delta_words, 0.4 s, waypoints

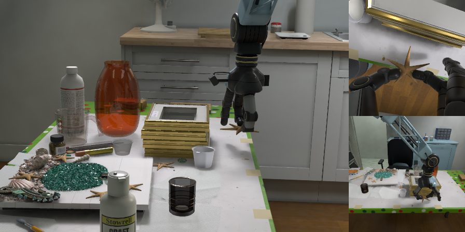R 199 406 1560, 0 100 1, -15 -1 99, 26, tips 0 -27 158, 30 98 175, 0 22 160, -30 98 175. Camera 471, 0 23 97, 100 -2 0

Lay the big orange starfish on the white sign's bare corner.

R up 12 tipaway 0 close 15t500507497i500497501m500489495r500497502
